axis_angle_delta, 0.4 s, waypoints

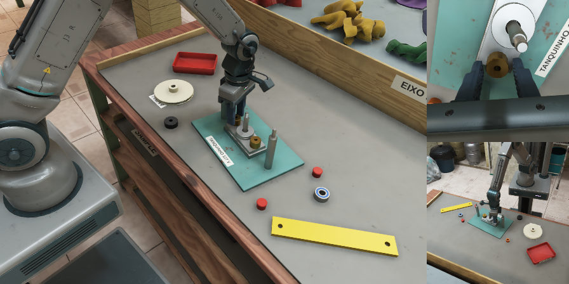R 551 -127 74, 1 0 -100, -99 -17 -1, 37. Base. Camera 15 -579 661, 50 51 -70, 71 -70 0

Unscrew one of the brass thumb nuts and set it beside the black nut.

position: 0.0 0.0 0.0; rotation: 0.01 0.00 -1.00 46.5
base: 0.0 0.0 0.0
